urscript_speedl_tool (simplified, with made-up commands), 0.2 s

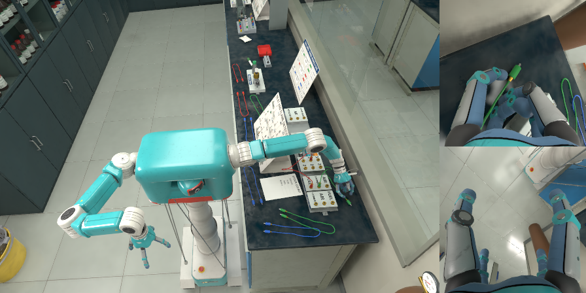R -358 1040 440, 0 100 0, 100 0 3, 126, tips 0 -73 123, 72 0 123, 0 72 123, -72 0 123. L 563 1340 812, 25 70 -66, 26 -71 -65, 0, tips 0 -17 97, 20 0 123, 0 17 70, -20 0 123. Base. Camera 2226, -6 74 67, 100 8 0

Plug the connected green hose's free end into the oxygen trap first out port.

right: speedl(in_tool([0.000, 0.000, 0.000, 0.00, 0.00, 0.00]), a=5)
right: rq_move(0)
right: set_thumb([0.000, 0.000, 0.000])
right: set_index([0.000, 0.000, 0.000])
right: set_middle([0.000, 0.000, 0.000])
right: set_ring([0.000, 0.000, 0.000])
left: speedl(in_tool([-0.012, 0.001, 0.041, 0.00, 0.00, 0.00]), a=5)
left: rq_move(255)
left: set_thumb([0.000, 0.000, 0.000])
left: set_index([0.000, 0.000, 0.000])
left: set_middle([0.000, 0.000, 0.000])
left: set_ring([0.000, 0.000, 0.000])
set_base([0.000, 0.000, 0.00])
